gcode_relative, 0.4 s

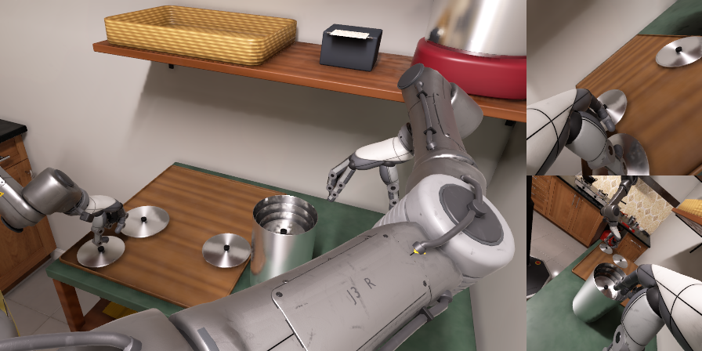R 728 -24 299, 0 -1 -100, -45 89 0, 104, tips 9 -10 133, 25 113 135, 6 113 135, -12 113 131. L 372 453 69, 1 0 -100, -92 -39 0, 12, tips 16 -30 122, 18 -71 123, 7 -47 80, -11 -44 71. Base. Camera 153 -344 733, 58 62 -52, 75 -66 5

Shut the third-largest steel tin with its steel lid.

T1 G91 G1 X0.0 Y0.0 Z0.0 A0.0 B0.0 C0.0 S103.4
T2 G91 G1 X-21.8 Y26.1 Z-25.6 A0.0 B-0.2 C3.7 S12.7
